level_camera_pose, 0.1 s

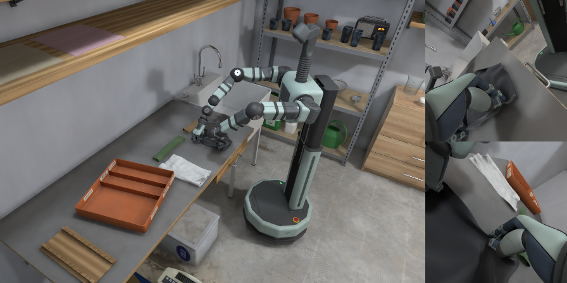R -51 1176 1480, -1 100 -1, -59 -1 -81, 0, tips 15 36 102, 18 45 106, 2 39 103, -10 38 102. L 82 1166 1408, 2 100 0, -34 1 -94, 0, tips 8 -37 103, 17 -38 104, 1 -45 106, -10 -37 101. Base. Camera 2039, 2 62 78, 100 -3 0
R487794620499600499441499419000t500500500i500500500m500500500r500500500 L520792602502600500466501406000t500500500i500500500m500500500r500500500 B500500500

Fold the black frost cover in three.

R488791620500600500441500419000t503529483i497474487m502493496 L520789602502600501466501406000t510467478i498518490m504512494r501502498
